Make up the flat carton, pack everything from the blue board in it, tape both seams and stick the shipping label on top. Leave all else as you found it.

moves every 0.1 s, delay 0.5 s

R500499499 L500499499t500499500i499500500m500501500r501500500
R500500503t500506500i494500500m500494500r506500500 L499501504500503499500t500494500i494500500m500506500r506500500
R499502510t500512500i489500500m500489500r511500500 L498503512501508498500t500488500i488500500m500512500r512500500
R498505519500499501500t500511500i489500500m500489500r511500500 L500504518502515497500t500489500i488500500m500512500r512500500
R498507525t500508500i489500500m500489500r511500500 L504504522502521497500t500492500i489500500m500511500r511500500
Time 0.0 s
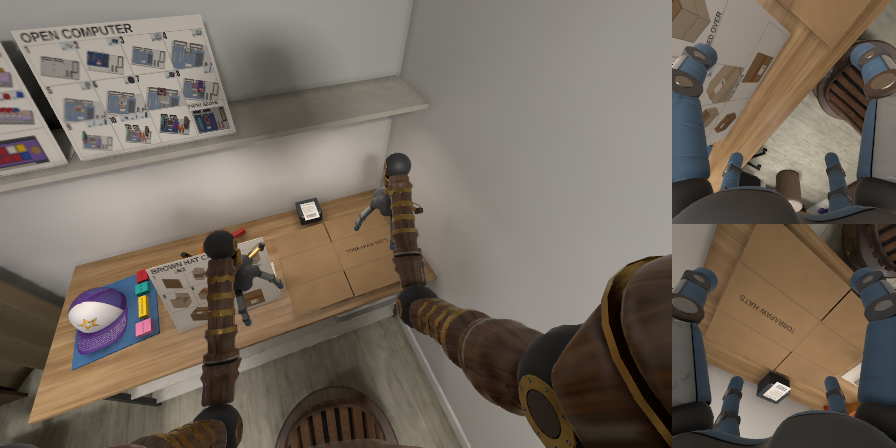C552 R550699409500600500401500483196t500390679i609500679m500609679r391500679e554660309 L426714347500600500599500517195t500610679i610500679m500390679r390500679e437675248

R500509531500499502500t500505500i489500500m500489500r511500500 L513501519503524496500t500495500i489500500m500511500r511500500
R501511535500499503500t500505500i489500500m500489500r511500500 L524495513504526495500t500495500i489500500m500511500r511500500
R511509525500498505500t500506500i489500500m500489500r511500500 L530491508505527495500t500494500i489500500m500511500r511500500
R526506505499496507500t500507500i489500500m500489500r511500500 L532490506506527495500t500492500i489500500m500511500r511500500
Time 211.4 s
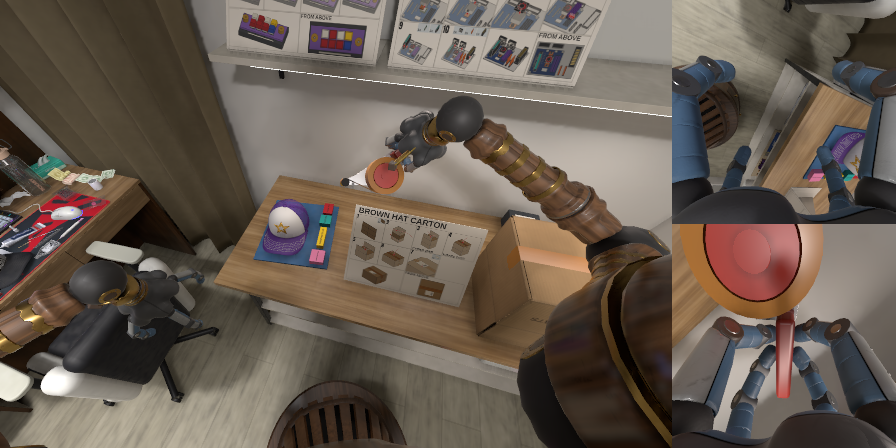C552 R557616412494572569514432572026t500478677i524502677m502523676r479497677e642607313 L387681322496597523419484556156t500587679i588500679m500412679r412500679e331592223

R519544523492507503500t504524485e491512502
R514544529492502502500t504524485e490508507
R511544530493500503500t504524485e490505510
R511544529493500503500t504524485e490504511
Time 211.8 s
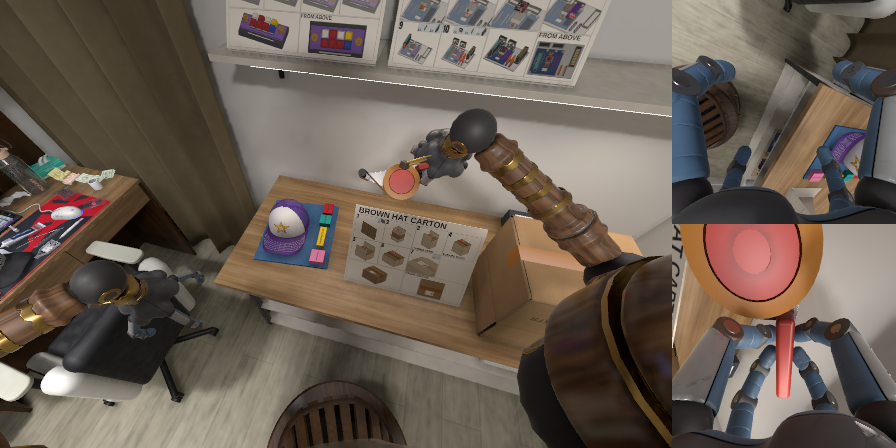C552 R577626405511579561552444564026t500478677i524502677m502523676r479497677e642617304 L387681323496597523419484556156t500587679i588500679m500412679r412500679e331592223

R510545526491500503500t504524485e486503516
R509546524489500504500t504524485e484500520
R507548522486500505500t504524485m480472481e482497525
R506549520484500506500t504524485e478495530
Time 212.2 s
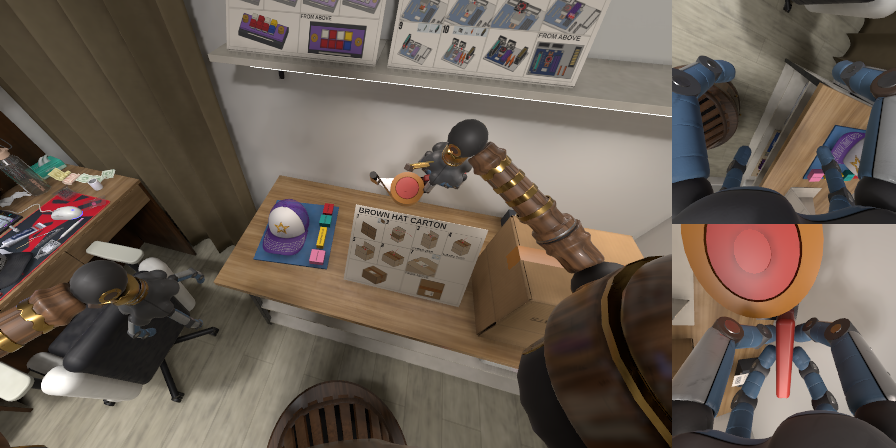C552 R587645414514586549563454563026t500478677i524502677m502523676r479497677e639623304 L387681323496597522419484556156t500587679i588500679m500412679r412500679e331592223

R504546517484499506500t504524485e475493531
R504542515485499505500t504524485e472491532
R503540512487500505500t504524484e470492531
R502540510489500504500t504524484e468493528
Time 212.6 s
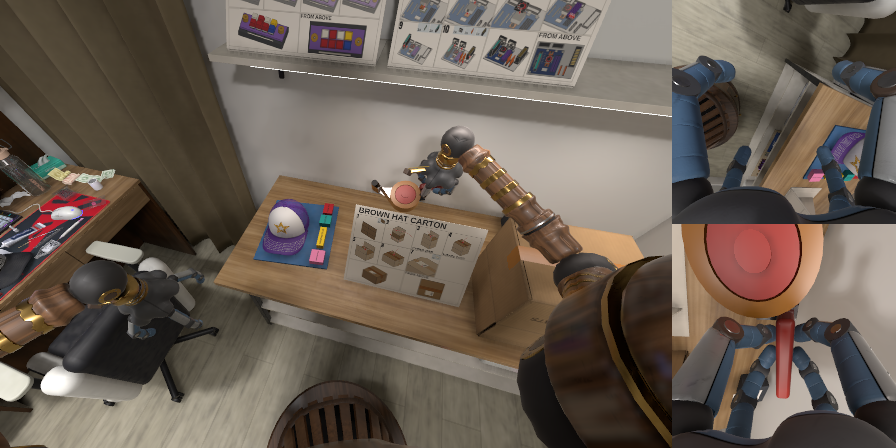C552 R591667426511593536565466568026t500478677i524502677m502523676r479497677e633623311 L387681322496597523419484556156t500587679i588500679m500412679r412500679e331592223

R502539508492500503500t504524484e467495526
R501535504496500502500t504524484e473500517
R500529501499500502500t504524485e481504508
R500521499t504524485e487505504
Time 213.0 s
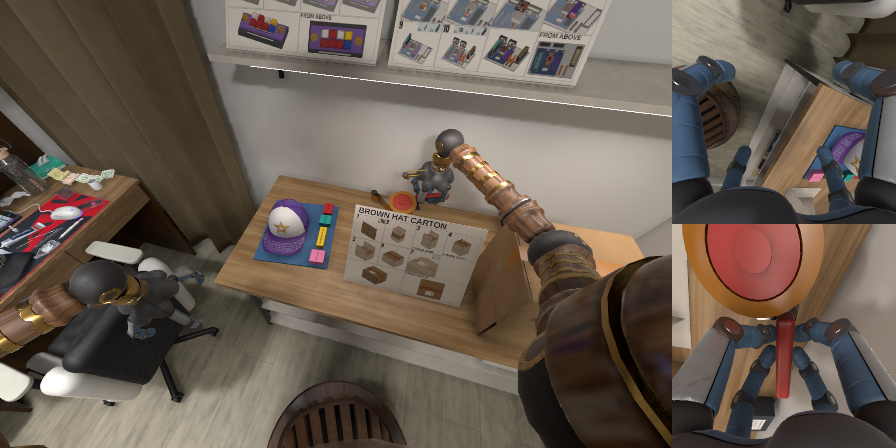C552 R594689433504599512566489574026t500478677i524502677m502523676r479497677e623620324 L387681322496597522419484556156t500587679i588500679m500412679r412500679e331592222

R500514499t504524484e490503503
R500510499t504524484e492501504
R500509499t504524484e491501504
R500505499t504524484e493500503
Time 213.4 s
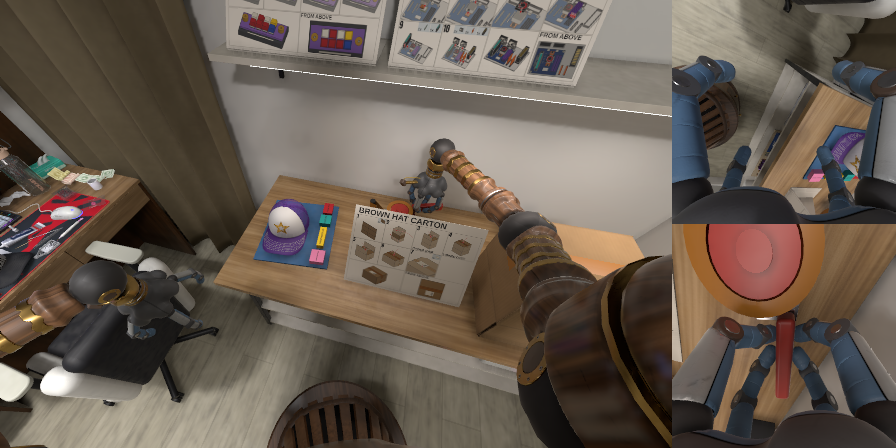C552 R595707436500600498567502574026t500478677i524502677m502523676r479497677e610619335 L387681322496597522419484556156t500587679i588500679m500412679r412500679e331592222

Rt504523485m481471480e495499503
Rt504523485
Rt504523485
R500500499500500499500t503518489i473487483m488475485r524513485
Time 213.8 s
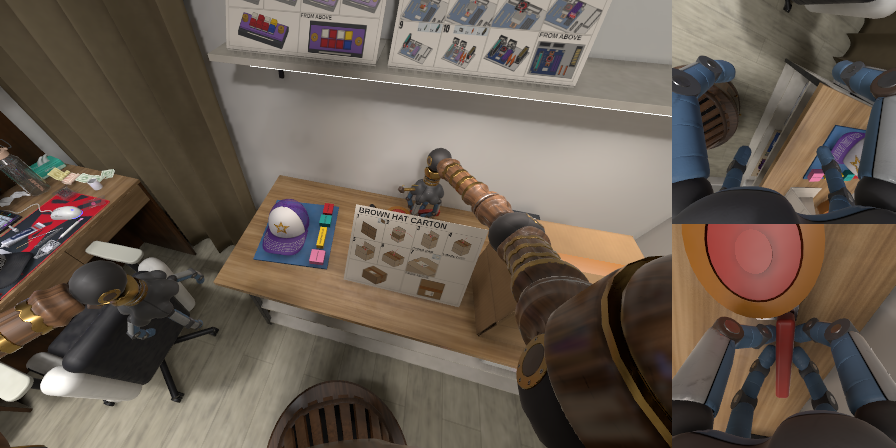C552 R595716436499600499567502574026t500478677i524503677m502523676r479497677e606621336 L387681322496597523419484556156t500587679i588500679m500412679r412500679e331592222

Rt501506497i491496496m496492496r508504496
Rt500499500i501500500m500501500r499500500
Rt500499500
R500501499t500498500i501499500m499501500r498501500
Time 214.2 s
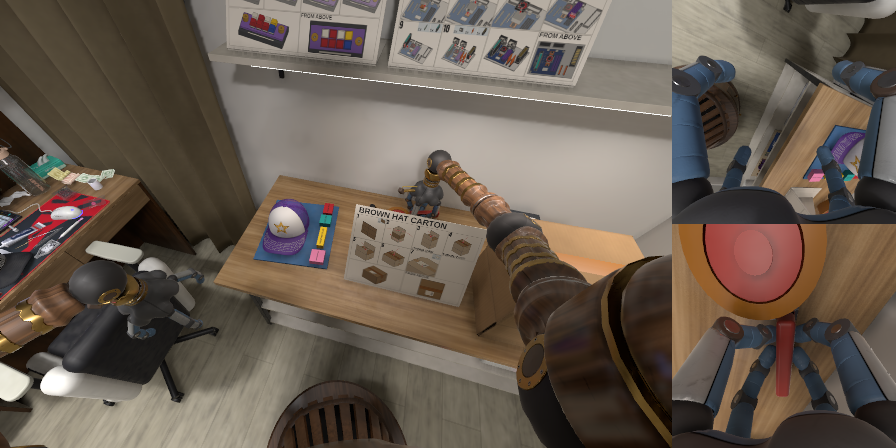C552 R595717437498600499567502575026t500478677i524503677m502523676r479497677e606621336 L387681322496597523419484556156t500587679i588500679m500412679r412500679e331592222

Rt500498500i502499500m498502500r498501500
Rt500494500i506498500m498507500r492502500
Rt500486501i514497501m497515501r483504501
Rt500487502i513497502m498514502r484504502
Rt500493501i507498501m499507502r491502502
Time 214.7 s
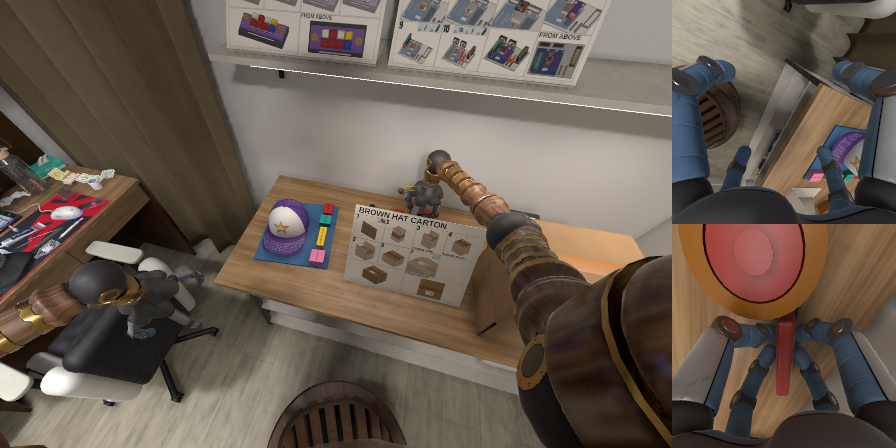C552 R595717437499600499566502575030t500476677i526504677m503525677r478496677e606621336 L387681322496597523419484556156t500587679i588500679m500412679r412500679e331592223

R500497498t500497501m500501501
R500492499
R500484499
R500475499
